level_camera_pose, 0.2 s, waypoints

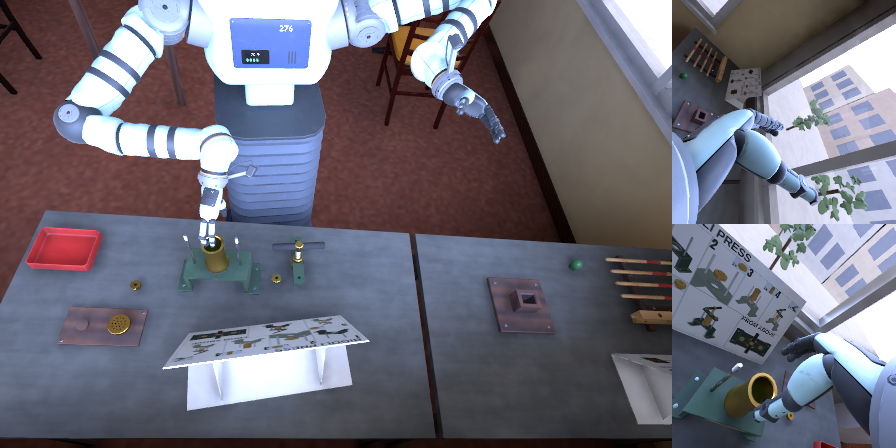R -180 824 504, 3 100 -4, -23 -3 -97, 77, tips 12 -5 104, 20 84 105, 5 84 105. L 342 477 566, -11 -17 -98, -92 -35 17, 81, tips 13 10 103, 18 -89 104, 3 -89 105. Base. Camera 1094, 11 83 54, 99 -13 0
R455706376503600496477497403077t500500500i500500500m500500500 L585619392489483402408465517081t500500500i500500500m500500500 B500500500

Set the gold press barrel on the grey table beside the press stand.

R450717374500600499475500403076t500499501m500499500
